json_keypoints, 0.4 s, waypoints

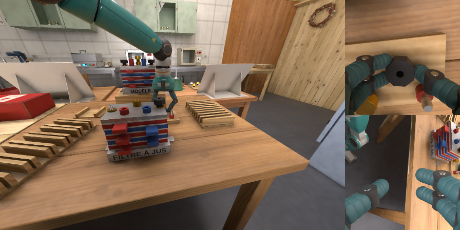R 296 -223 281, -10 73 -68, 55 61 57, 30, tips 0 -24 145, 12 23 147, -12 23 146. L 593 297 41, 1 0 -100, 51 -86 0, 23, tips 0 20 144, 12 -20 146, -12 -20 146. Base. Head 28 27. Camera 189 43 252, 79 42 -45, 47 -88 0
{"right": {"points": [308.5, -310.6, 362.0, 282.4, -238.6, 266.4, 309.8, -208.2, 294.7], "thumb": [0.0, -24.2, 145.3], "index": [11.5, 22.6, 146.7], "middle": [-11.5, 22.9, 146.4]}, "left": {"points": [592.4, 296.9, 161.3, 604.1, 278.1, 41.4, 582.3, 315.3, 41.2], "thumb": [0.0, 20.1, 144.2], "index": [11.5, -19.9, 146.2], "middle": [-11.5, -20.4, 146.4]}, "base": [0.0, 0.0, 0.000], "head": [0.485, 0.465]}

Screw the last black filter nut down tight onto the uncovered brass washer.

{"right": {"points": [308.6, -310.5, 362.3, 282.7, -238.4, 266.7, 309.8, -208.2, 294.8], "thumb": [0.0, -23.7, 145.3], "index": [11.5, 22.7, 146.7], "middle": [-11.5, 22.9, 146.3]}, "left": {"points": [572.5, 299.4, 213.4, 584.7, 289.4, 93.5, 563.0, 308.0, 93.2], "thumb": [0.0, -6.6, 131.6], "index": [11.5, 3.6, 136.7], "middle": [-11.5, 3.9, 135.8]}, "head": [0.483, 0.463]}
